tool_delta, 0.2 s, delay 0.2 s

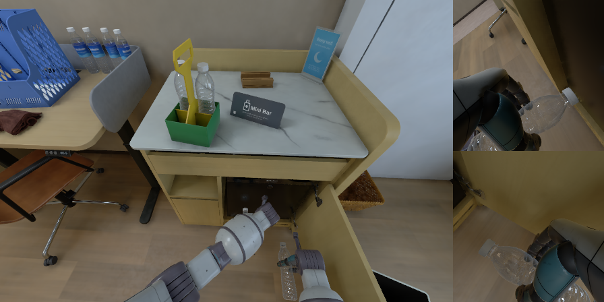R 288 974 128, -50 87 3, 87 50 -4, 47, tips 22 22 153, 30 89 155, 6 89 154. L 105 981 310, 18 98 0, 98 -18 -6, 47, tips 22 -23 153, 30 -91 154, 6 -90 154. Base. Head 3 49. Camera 1315, 0 75 66, 100 0 0

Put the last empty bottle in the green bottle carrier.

R500480465500500500485t502518497i500487497m500495498 L500507460500500500485t501483497i500511498m500507498 B500500500
